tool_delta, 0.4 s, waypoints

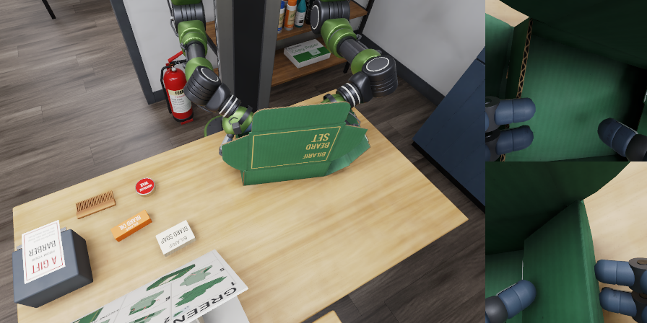R 23 634 437, 23 78 -59, -97 18 -14, 42, tips 0 -30 129, 12 27 130, -12 30 130. L 191 606 479, -37 89 -26, -86 -43 -26, 44, tips 0 31 130, 12 -30 130, -12 -30 131. Base. Camera 1517, 1 82 57, 100 -1 0

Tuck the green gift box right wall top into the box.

R499500508487504489496t500501500i500497500m500496500 L497494514497498500513t500500500i500481507m500495502 B500500500
